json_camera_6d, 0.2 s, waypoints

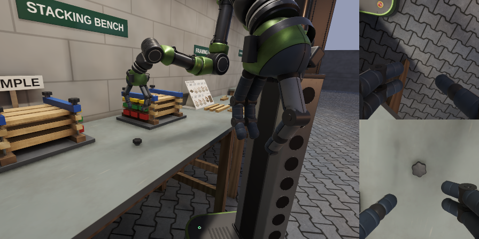R -182 -58 803, -5 96 28, 94 14 -31, 53, tips 0 -36 146, 12 34 146, -12 34 147. L 117 24 276, -4 96 28, 26 28 -92, 37, tips 0 28 145, 12 -26 146, -12 -27 147. Base. Camera 354, 4 -96 -28
{"right": {"position": [-0.182, -0.058, 0.803], "rotation": [0.338, -0.247, 0.908, 0.940, 0.136, -0.313], "gripper": 0.053, "thumb": [0.000, -0.036, 0.146], "index": [0.012, 0.034, 0.146], "middle": [-0.012, 0.034, 0.147]}, "left": {"position": [0.117, 0.024, 0.276], "rotation": [0.965, -0.032, 0.261, 0.259, 0.282, -0.924], "gripper": 0.037, "thumb": [0.000, 0.028, 0.145], "index": [0.012, -0.026, 0.146], "middle": [-0.012, -0.027, 0.147]}, "base": [0.000, 0.000, 0.000]}

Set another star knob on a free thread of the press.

{"right": {"position": [-0.184, -0.057, 0.803], "rotation": [0.338, -0.247, 0.908, 0.940, 0.132, -0.314], "gripper": 0.053, "thumb": [0.000, -0.036, 0.146], "index": [0.012, 0.035, 0.146], "middle": [-0.012, 0.035, 0.147]}, "left": {"position": [0.114, 0.024, 0.276], "rotation": [0.965, -0.037, 0.259, 0.259, 0.279, -0.925], "gripper": 0.038, "thumb": [0.000, 0.028, 0.145], "index": [0.012, -0.026, 0.146], "middle": [-0.012, -0.026, 0.146]}, "base": [-0.002, 0.000, 0.006]}
